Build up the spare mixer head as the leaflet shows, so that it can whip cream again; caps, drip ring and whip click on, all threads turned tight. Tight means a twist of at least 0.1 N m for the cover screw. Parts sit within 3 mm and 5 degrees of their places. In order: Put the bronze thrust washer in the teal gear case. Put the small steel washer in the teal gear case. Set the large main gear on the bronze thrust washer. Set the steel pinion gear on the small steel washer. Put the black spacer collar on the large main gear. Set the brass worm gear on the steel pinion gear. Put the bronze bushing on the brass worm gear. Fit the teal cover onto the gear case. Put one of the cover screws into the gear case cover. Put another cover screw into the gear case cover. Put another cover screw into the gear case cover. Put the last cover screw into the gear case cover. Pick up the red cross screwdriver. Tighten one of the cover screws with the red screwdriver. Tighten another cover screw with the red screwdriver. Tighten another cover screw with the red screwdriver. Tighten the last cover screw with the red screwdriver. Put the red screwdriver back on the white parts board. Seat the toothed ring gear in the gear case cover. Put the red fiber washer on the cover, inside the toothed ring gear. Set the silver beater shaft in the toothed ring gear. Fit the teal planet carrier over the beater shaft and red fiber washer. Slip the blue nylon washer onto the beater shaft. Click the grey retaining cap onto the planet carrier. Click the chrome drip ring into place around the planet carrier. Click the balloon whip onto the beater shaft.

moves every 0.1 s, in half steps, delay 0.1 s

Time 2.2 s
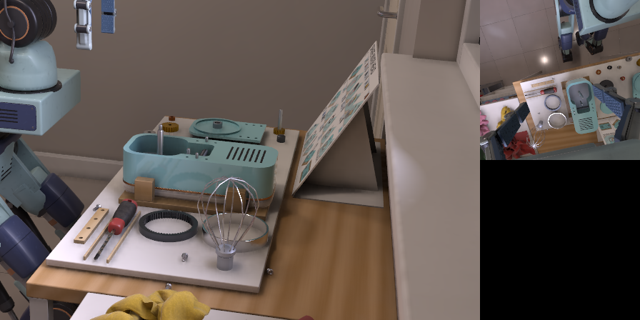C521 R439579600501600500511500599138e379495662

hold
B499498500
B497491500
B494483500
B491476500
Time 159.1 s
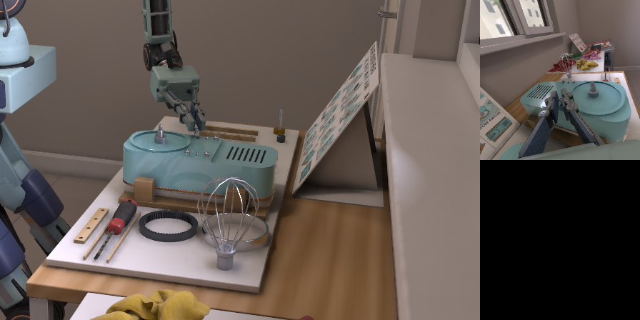C521 R485624629536525410407500463009e444520687

R504508501
R502508500
R500510500
R500510500
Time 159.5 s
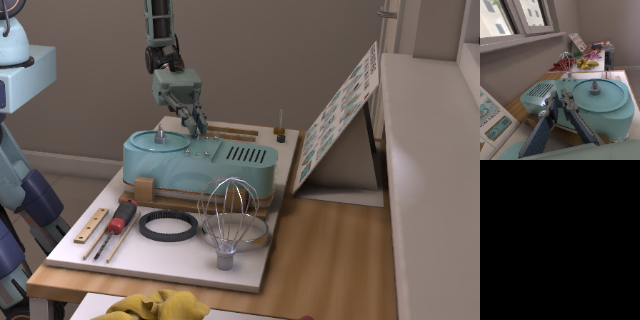C521 R485625629536525410407500463009e445522688

R500510500
R500506502
R500500500
hold
hold
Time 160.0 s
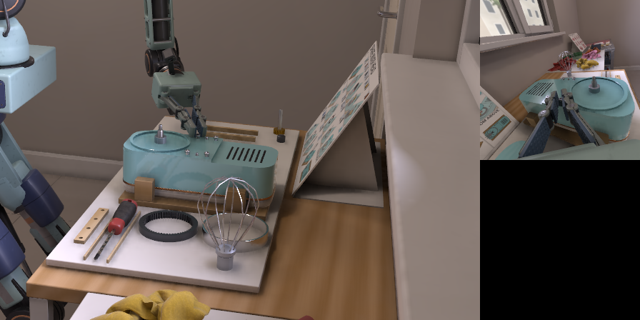C521 R485627629536525410407500463009e446524688

hold
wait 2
R500500502500500500510
R500500502500500500507
hold
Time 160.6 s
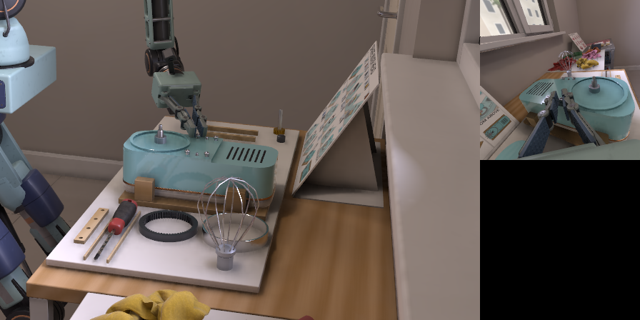C521 R485627629536525410407500463015e446524688

hold
hold
R498488500500504500500
R495472503502508502500
R491464498508520500500
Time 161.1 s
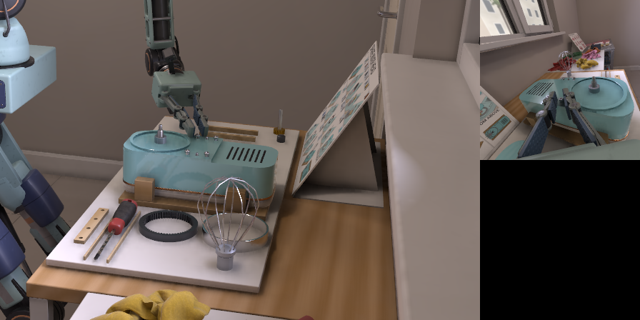C521 R485626629535525410407500464017e445523688

R487466487513536501500
R487468480515544503500
R487472480515546503500
R487474478517546502500
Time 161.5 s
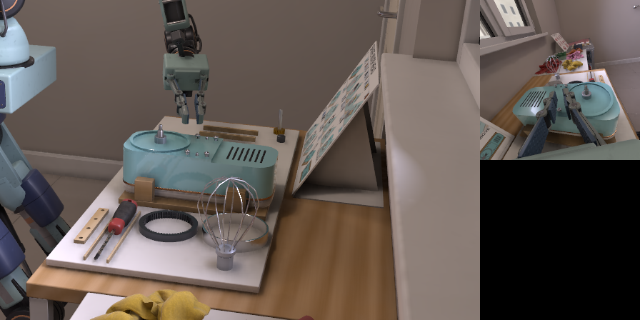C521 R483618627514533407401501486017e444514679

R486478474516546500500
R484484475516546498500
R485494477516548496500
R485498477515548495500
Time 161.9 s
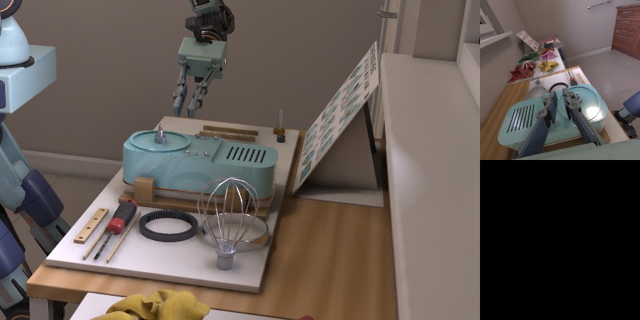C521 R479613621481545413402500521017e445510668

R486498476515548493521
R486498476514548491500
R486500476514548491500
R485498477514550489500
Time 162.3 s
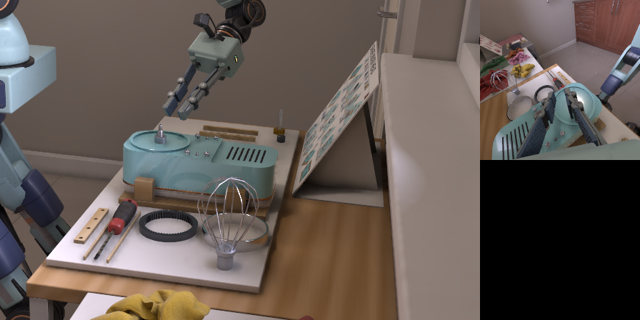C521 R476613616455557431416500555029e448511657

R486498476511550487500
R486498476511550485500
R486500476509552486500
R486498474509552484500
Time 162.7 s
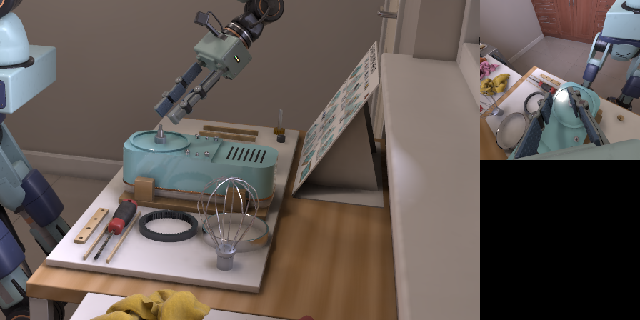C521 R473612611439567458443500582038e449510645

R486498474506554482500
R486498474506554480500
R488500474504554481500
R486504472500554482500
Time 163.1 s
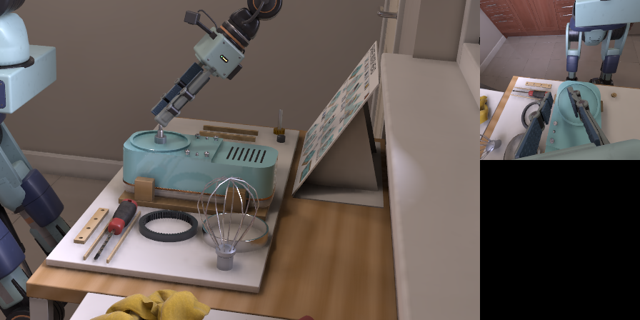C521 R470612606438577487480500598038e446508634

R485510469496556480500
R485516471493558479500
R488518472489560480500
R488520472489560480500
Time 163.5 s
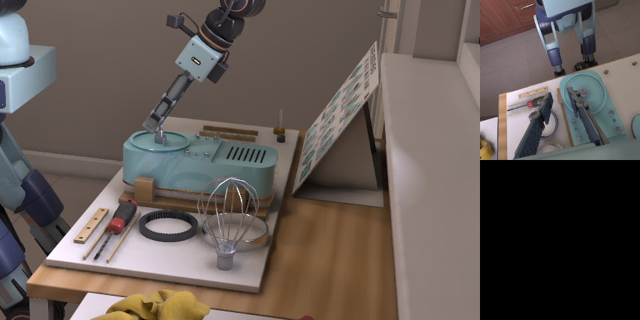C521 R467614599450586510523502597038e440504626

R488520472489560480500
R488520472489560480500
R490518476487560480500
R487528470484558485500
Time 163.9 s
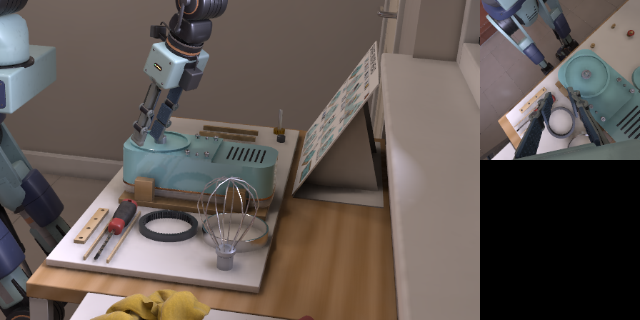C521 R464619593472593522565502576038e433499621

R481544463483558489500
R481554461480560492500
R481556463476564493500
R484554465474562496500
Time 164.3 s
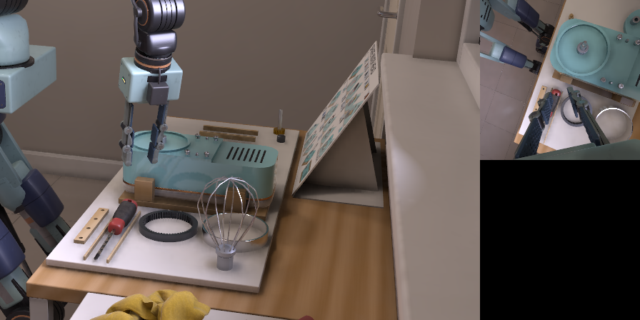C521 R461628586490598518592502539038e430497620

R484554465474560496500
R488544472479550497500
R490532482485536497500
R495516489491520498500
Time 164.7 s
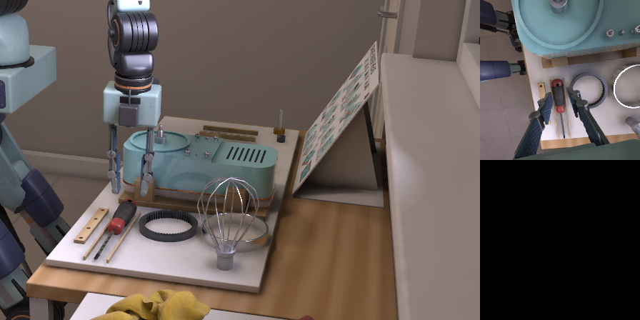C521 R458639579499600504600501495038e433499620

R497506497
hold
hold
R496516501500500500500
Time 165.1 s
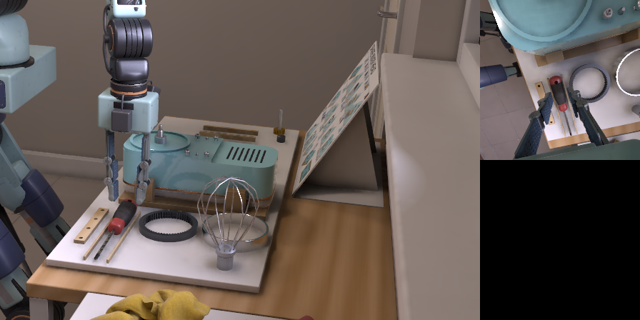C521 R457642577500600500599500486038e434500621

R492532502
R492534500
R494526499500502500500
R496520501
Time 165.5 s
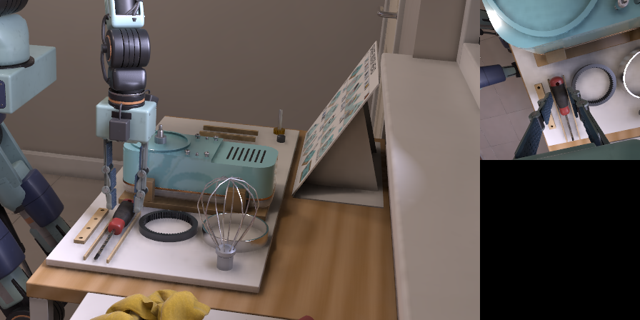C521 R456647577500600500599500486038e436503618

R500516500
R500510500
hold
hold
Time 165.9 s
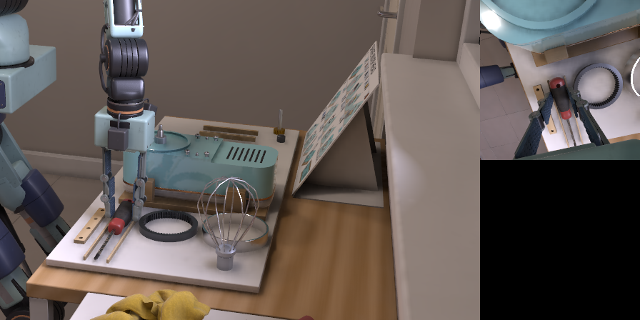C521 R455650577500600500599500485038e437505616

R500500500500500500491
hold
hold
hold
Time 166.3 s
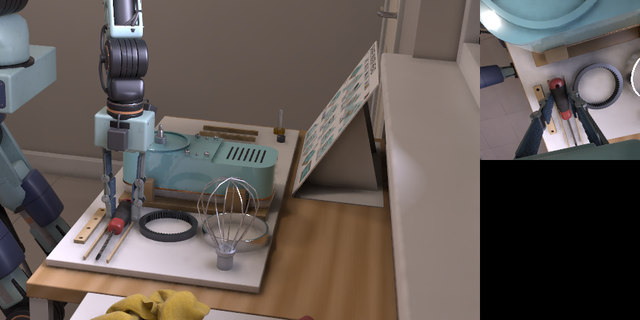C521 R455650577500600500599500485033e437505616

hold
hold
R500480502
R501458504502500500500
R497438515508498498500
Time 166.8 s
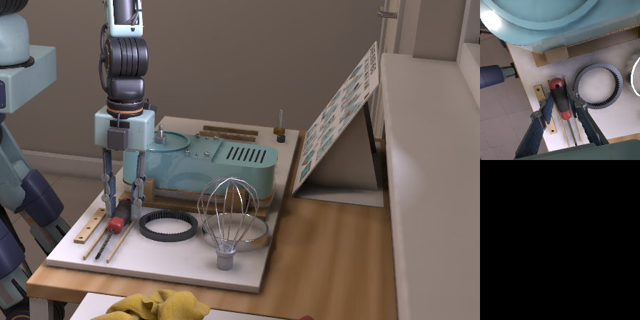C521 R455649577500600500599500485033e437504617

R494428528516496498500
R491420541520496498500
R490418547524496497500
R489426560530494497500
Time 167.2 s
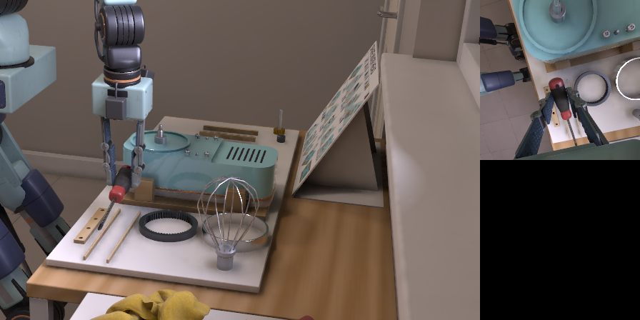C521 R454634583502600510599500487033e427495621

R485440569536494498500
R484458575540494497500
R483468580544494496500
R483472580544492496500
